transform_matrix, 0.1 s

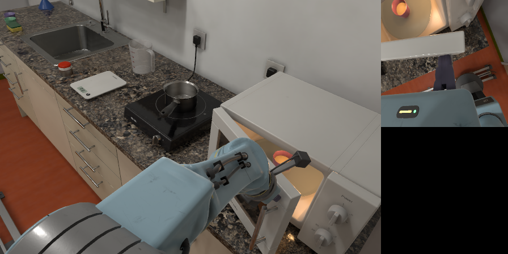R 555 50 249, 62 -16 -77, -25 -97 0, 0. Base. Camera 132 -97 751, 56 54 -63, 72 -69 5
matrix: 0.742 -0.251 0.621 0.555 -0.193 -0.968 -0.161 0.050 0.642 0.000 -0.767 0.249; gripper: 0.000
base: 0.000 0.000 0.000

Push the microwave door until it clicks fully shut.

matrix: 0.703 -0.251 0.665 0.587 -0.180 -0.968 -0.175 0.039 0.688 0.004 -0.726 0.248
